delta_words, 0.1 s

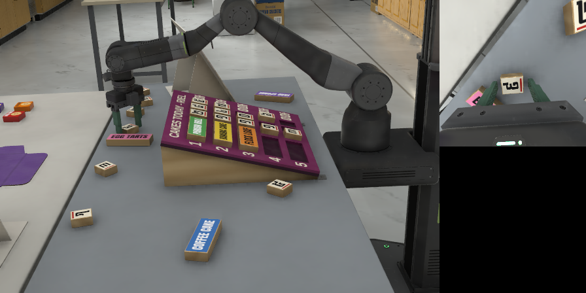R -311 601 1680, 0 100 0, 67 0 74, 66. Base. Camera 1424, -2 38 93, 100 5 0

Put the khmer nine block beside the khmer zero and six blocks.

R right 0 tipaway 0 close 28
